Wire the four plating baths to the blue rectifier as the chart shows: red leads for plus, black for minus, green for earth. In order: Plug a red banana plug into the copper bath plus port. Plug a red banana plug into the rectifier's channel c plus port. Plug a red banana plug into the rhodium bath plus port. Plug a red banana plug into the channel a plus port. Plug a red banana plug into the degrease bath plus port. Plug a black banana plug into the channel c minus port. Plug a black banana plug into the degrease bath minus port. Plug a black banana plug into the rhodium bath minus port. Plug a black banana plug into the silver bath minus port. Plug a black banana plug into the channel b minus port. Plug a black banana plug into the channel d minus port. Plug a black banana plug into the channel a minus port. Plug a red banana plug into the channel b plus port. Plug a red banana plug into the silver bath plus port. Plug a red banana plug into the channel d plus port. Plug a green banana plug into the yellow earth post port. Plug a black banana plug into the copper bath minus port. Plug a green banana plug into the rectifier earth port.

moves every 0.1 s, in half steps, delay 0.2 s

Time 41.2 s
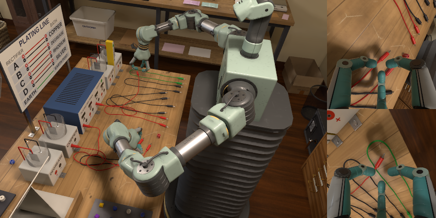C544 R480739577490599498596511525031t500476633i520512633m480512633e553663591 L485742437529581551540441570023t500519632i517490633m483490632e503672350

R485526510498498499500
R481536515
R482540513 L502498501500498500500
R489538508
R495530504
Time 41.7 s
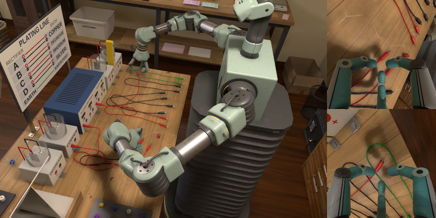C544 R478743578490599497596510525031t500476633i520512633m480512633e551665590 L485742437529581551540441570023t500519632i517490633m483490632e503672350

R502522501
R503512499
hold
hold
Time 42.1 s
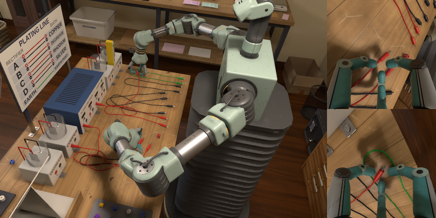C544 R476749579490599497596510525031t500476633i520512633m480512633e549668588 L485742438529581551539441571023t500519632i517490633m483490632e503672350

Rm499500500
Rt500507499i496498500m504497500
Rt500506499
Rt500505500
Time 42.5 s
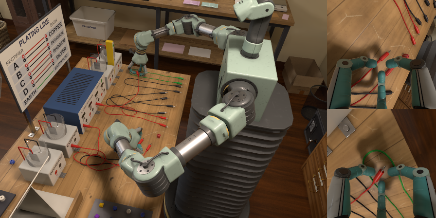C544 R476749579490599497596510525031t500476633i520512632m480512632e549669588 L485742438529581551539441571023t500519632i517490633m483490632e503672350

R503502499t500503500i496498500m504498500
Rt500503500m504498500
Rt500503500i496498501
Rt500498500m499501501
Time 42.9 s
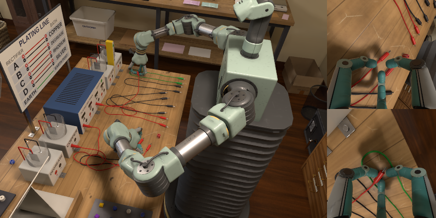C544 R476749579490599497596510525021t500483633i517510632m484509632e549669588 L485742438529581551539441571023t500519632i517490633m483490632e503672350

Rt500500499i499500500m501500500
Rt500503498i497498498m504497498
Rt500507497i494496496m508495496
Rt500507496i492495495m509495494
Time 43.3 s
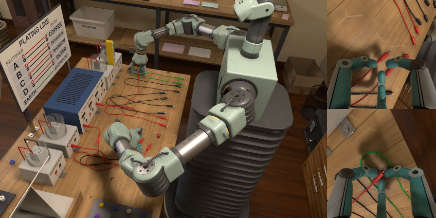C544 R476749580490599497596510525017t500483633i514508632m486508632e549669588 L485742438529581551540441571023t500519632i517490633m483490632e503672350

hold
Rt500507497
Rm505495496
hold
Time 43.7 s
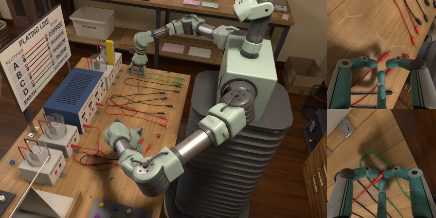C544 R476750579490599497596510525011t500485632i512508631m491507631e549669588 L485742438529581551539441571023t500519632i517490633m483490632e503672350

hold
hold
hold
R504494497
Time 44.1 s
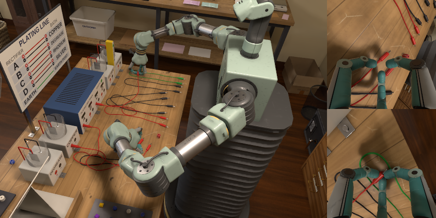C544 R476750579490599497596510526010t500486632i512508631m492508631e549669588 L485742438529581551539441571023t500519632i517490633m483490632e503672350

R504488497
R503480499500504500500
R502472501500508500500t500505498i496496498m503496498
R502468505500516500500
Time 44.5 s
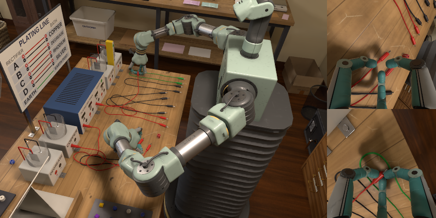C544 R476749579490599497596510526010t500486632i512508631m492508631e549669588 L485742438529581551539441571023t500519632i517490633m483490632e503672350

R503466508500522500500t500505497
R503470511500530500500e496480503
R505476512500534500500e496480503
R504488513500538500500
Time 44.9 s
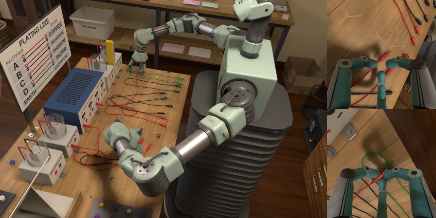C544 R476745580490599498598510518010t500486633i511508631m492508631e550666589 L485742438529581551539441571023t500519632i517490633m483490632e503672350

R504498513500538500500
R504510513500536500500
R503520511500530500500
R505526507500524500500
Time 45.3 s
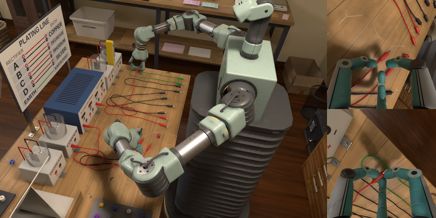C544 R477743582490599499599510501010t500486633i511508631m492508631e550664589 L485742438529581551539441571023t500519632i517490633m483490632e503672350

R504526505502518501500
R504520502
R502514501
R501508498500502500500
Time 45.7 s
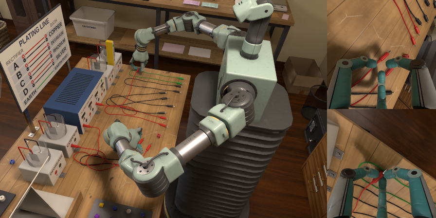C544 R477747584490599501598510483010t500486633i511508631m492508631e550665589 L485742438529581551539441571023t500519632i517490633m483490632e503672350

Rt500504498i497497498m502497498
Rt500501499i499499499m501499499
Rt500499500i501500500m499500500
Rt500498500i502501500m498501500
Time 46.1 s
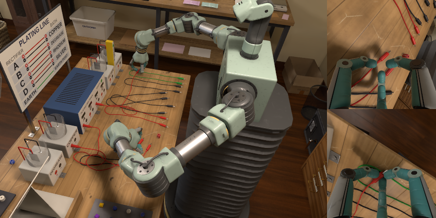C544 R477749584490599502598510481010t500486632i511508631m492508631e550666589 L485742438529581551539441571023t500519632i517490633m483490632e503672350

Rt500497500i503501500m497502500
Rt500496500i504502501m496502500
Rt500494500i508503502m491503501
Rt500496500i508503503
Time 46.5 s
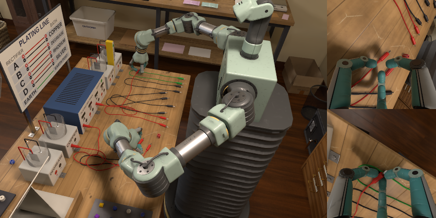C544 R477749584490599502598510481013t500483633i512509631m491508631e550666588 L485742438529581551539441571023t500519632i517490633m483490632e503672350

Ri508503503
Ri507502503
R504498502i506502503m499500500
R504496502i506502503
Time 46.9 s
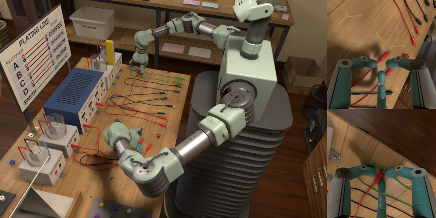C544 R477749584490599502598510481026t500478633i517510631m482511632e549666588 L485742437529581551539441571023t500519632i517490633m483490632e503672350

R504494502
Ri505502503
hold
Ri502502502
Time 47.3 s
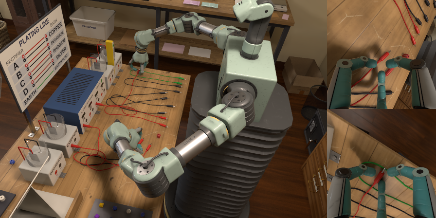C544 R477749584490599502598510481029t500478633i521511632m481511632e550666589 L485742437529581551539441571023t500519632i517490633m483490632e503672350

hold
Ri501501502
Ri500501502
R503492499500502500500i499500500m500499500
R501484498501506503500t500503498i496498497m503497498
R502472496502516505500t500503500i496498499m502499500
R500460496503530511500t500502499i496498498m502499499
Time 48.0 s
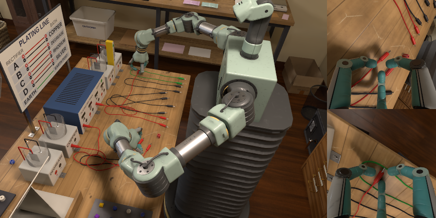C544 R477748584490599502598510481029t500478633i521511633m481511632e550666589 L485742438529581551539441571023t500519632i517490633m483490632e503672350

R499452497504546513500t500503498i494497497m505497497
R500448500507564517500t500499500i499500500m501499500
R500450500510578519500t500502500i497499499m503498499
R499454497516590522500t500499502i502501503m497502503
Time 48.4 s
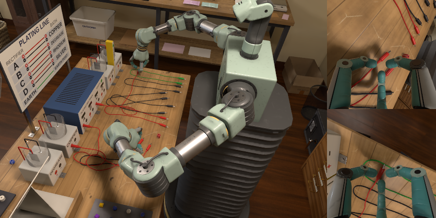C544 R477743584486599505593515467021t500481631i516509631m484509631e552663590 L485742438529581551539441571023t500519632i517490633m483490632e503672350

R498462490518598521500i502501502e467470485
R496476478524600519500
R493490467527600517500
R492504455531598514500
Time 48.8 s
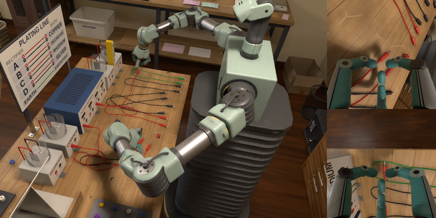C544 R476737585481597518571526435020t500481632i515509632m485509632e552658591 L485742438529581551539441571023t500519632i517490633m483490632e503672350

R490512454533592510500
R494520461533582506500
R495522470530568502500
R500526482524554501500
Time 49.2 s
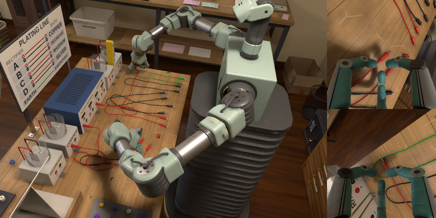C544 R475736579492589544518545412023t500480633i517510633m483510633e538656582 L485742438529581551539441571023t500519632i517490633m483490632e503673350

R502522492518538500500
R503518499509522500500
R504510502
hold
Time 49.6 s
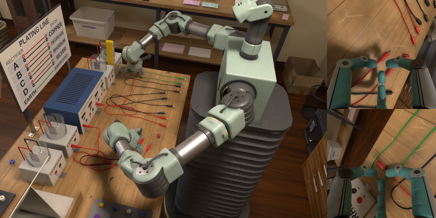C544 R475740576509582557488558419023t500480633i517510633m483510633e526658570 L485742437529581551539441571023t500519632i517490633m483490632e503673350

hold
hold
hold
hold
R504498502
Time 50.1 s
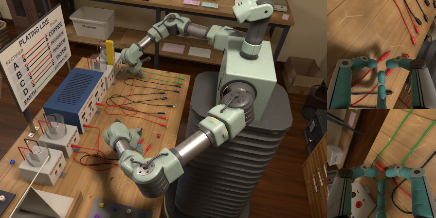C544 R475742576511581558485559421023t500480633i517510633m483510633e525660568 L485742437529581551539441571023t500519632i517490633m483490632e503673350

R504500502
hold
hold
hold
R506512510
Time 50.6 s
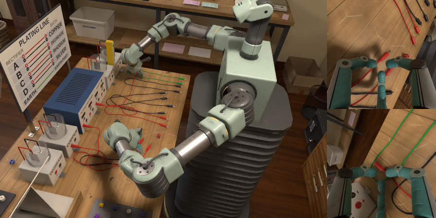C544 R475742576511581558485559421023t500480633i517510633m483510633e525660568 L485742437529581551539441571023t500519632i517490633m483490632e503673350

R506526519
R509532523
R506528519t500505500i496498500m504498500
R504516513m505497500
R504510509t500505500i496497500
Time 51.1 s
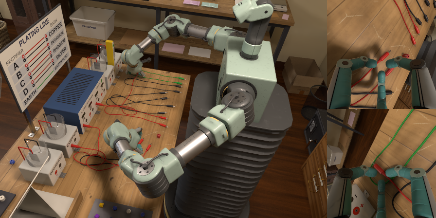C544 R475745578511581558485559421023t500480633i517510633m483510633e525663569 L485742437529581551539441571023t500519632i517490633m483490632e503673350

R504506505t500504500i496497500m505498500
Rt500504500i496498500m505498500
R505506503t500504500i495498500m505498500
Rt500500499i499500500m501501500
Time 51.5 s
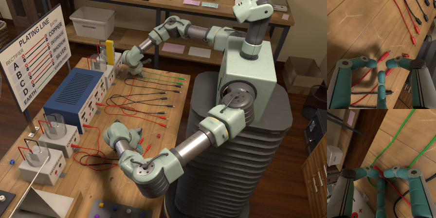C544 R475748580511581558485559421011t500487633i512506633m487506633e526664569 L485742437529581551539441571023t500519632i517490633m483490632e503673350

R505508503t500503498i495498497m505499497
Rt500504498i494497496m506498496
Ri493497495m507498496
Ri494498496
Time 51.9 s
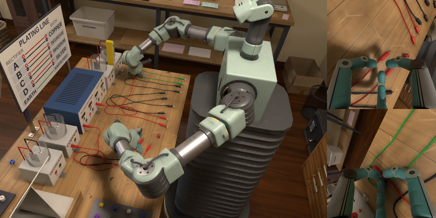C544 R475748580511581558485559421008t500488632i511505633m489505633e526664569 L485742437529581551539441571023t500519632i517490633m483490632e503673350

Rm506498497
hold
hold
R505500503498496499500
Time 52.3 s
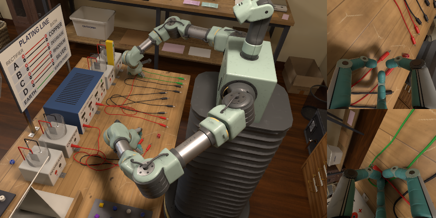C544 R475748580511581558485559421006t500490631i511505633m489504632e526664569 L485742437529581551539441571023t500519632i517490633m483490632e503673350

R504494505497488501500
R503484506491476500500
R500474509486462502500
R497464514478446500500i494497496m507498496
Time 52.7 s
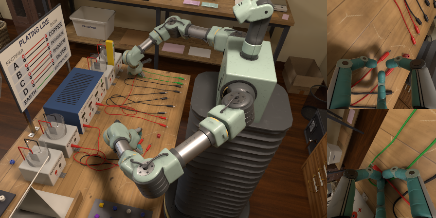C544 R475748580509581557488558419005t500491631i510505632m489504633e526664570 L485742437529581551539441571023t500519632i517490633m483490632e503673350

R493458517474432498500t500502499i493497496m507498495
R489456521479416496500i493497495m508498495
R485456519491404500500t500503499i492496495m508497495e575486560
R481464510508398506500t500503498i491496494m509497494e571494551
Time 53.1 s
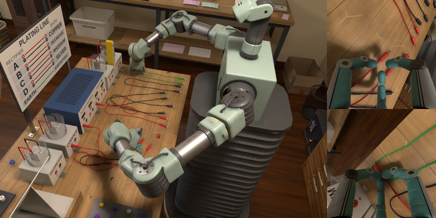C544 R474743582493588547514548413002t500492630i509504632m490503632e535661579 L485742438529581551540441571023t500519632i517490633m483490632e503673350

R479472498521398516500t500504498m510497494e565500543
R475484483527402526500i490496493m510496493
R475492474528408533500
R475496474522416532500i490495493
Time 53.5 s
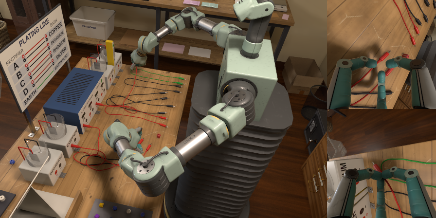C544 R469737583465585539556552436002t500493630i509504632m490503633e547659588 L485742438529581551539441571023t500519632i517490633m483490632e503672350

R478500477515424528500
R480504487508438520500
R481506492502454513500
R480504499501472507500
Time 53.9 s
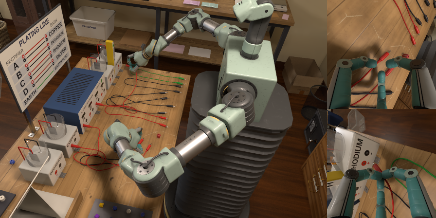C544 R464737579436573525568568474001t500493630i509504632m490503633e557662593 L485742438529581551540441571023t500519632i517490633m483490632e503672350

R481500501
R484498501
R488496501
hold
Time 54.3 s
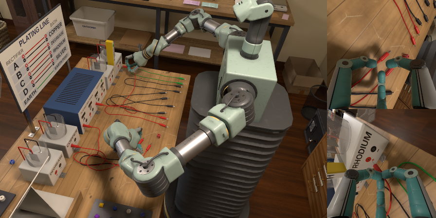C544 R461738579430570515569571485001t500493630i509504632m490503633e560663594 L485742438529581551539441571023t500519632i517490633m483490632e503672350

R497496501
hold
R500498500
hold
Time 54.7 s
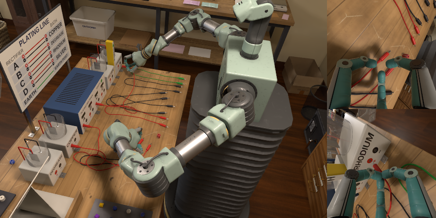C544 R459738579430570514568571486001t500493630i509504632m490503633e559663594 L485742438529581551539441571023t500519632i517490633m483490632e503672350

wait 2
R499500497501494503500t500504498m511497493
R497500496502488505500
R496500498502488505500
R496500500m511496493
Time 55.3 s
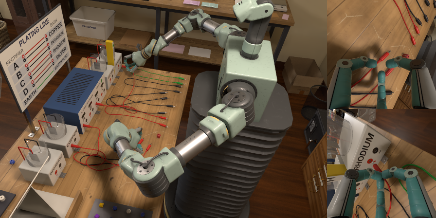C544 R459738579430570514568572486001t500493630i509504632m490503633e558663594 L485742438529581551539441571023t500519632i517490633m483490632e503672350

R492498503
R487498502
R483496502
R481496501
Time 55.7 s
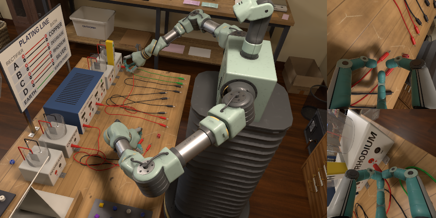C544 R458738579428568511567573490001t500493630i509504633m491503633e559664594 L485742438529581551539441571023t500519632i517490633m483490632e503672350

R480494503
R476492503
R475494505
R475492505
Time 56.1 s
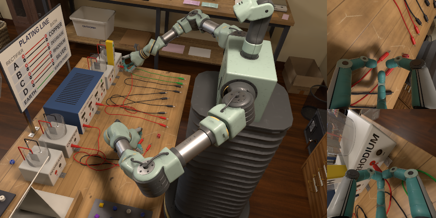C544 R455739579428568511568573490001t500494630i509504633m491504633e556664593 L485742438529581551540441571023t500519632i517490633m483490632e503672350

hold
hold
hold
R488496501
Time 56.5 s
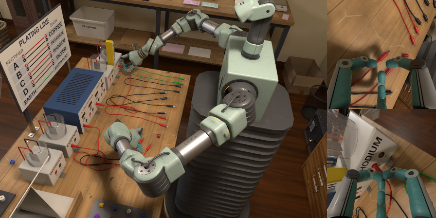C544 R453738580428568511568573490001t500495630i508506632m491505633e554663591 L485741438529581551540441571023t500519632i517490633m483490632e503672350

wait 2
R498496499
R507496499
R510496498
hold
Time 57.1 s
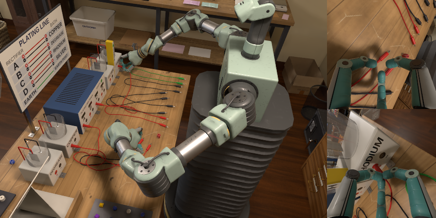C544 R453738580428568511568573490001t500495629i509506632m491505633e554663591 L485742438529581551540441571023t500519632i517490633m483490632e503673350

R505496498t500499500i494496495m507497494
R504496497t500496501i499499498m502500497
R505496498t500488502i508505499m493506499
R509494496t500488503i509506500m492507500
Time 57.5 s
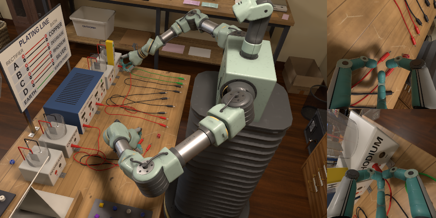C544 R453738580428568511567573490001t500494630i509505633m491504633e555663592 L484742438529581551539441571023t500519632i517490633m483490632e503672350

R519486494501506498500t500492502m492506501
R528476490501516498500i503502501m496502501
R540468485498534495500t500499500m499500500
R550464479497550492500
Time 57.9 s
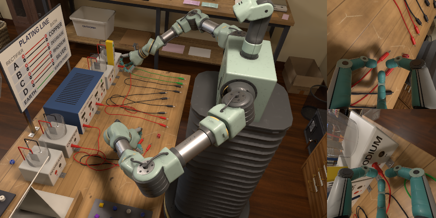C544 R454738580428568511568573490021t500481633i516509632m484510632e556663592 L485742438529581551539441571023t500519632i517490633m483490632e503672350

R558464472494570486500
R565466466490584481500e442478472
R567468463483594476500
R569472464478598473500
